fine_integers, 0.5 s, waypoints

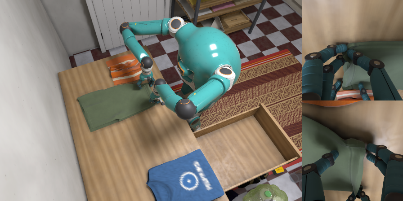R 373 -117 827, 9 -1 -100, -99 4 -9, 58, tips 0 -38 146, 12 36 147, -12 37 147. L 381 25 826, 9 -15 -98, 99 -4 10, 0, tips 0 -3 143, 12 -19 143, -12 -7 148. Base. Camera 721 679 2103, -22 -45 -86, -88 47 -2
37333,-11676,82721,-21313,22216,-1093,5786,0,-3812,14572,1151,3647,14687,-1152,3722,14679,38109,2514,82634,21423,20516,-631,0,0,-282,14340,1151,-1880,14331,-1152,-727,14793,0,0,0

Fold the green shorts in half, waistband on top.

36973,-11659,82559,-21314,22216,-1092,5834,0,-3866,14559,1152,3685,14691,-1152,3792,14619,38075,2497,82633,21427,20519,-642,56,0,-2340,12878,1152,-1632,14258,-1152,1942,13399,-6,31,8
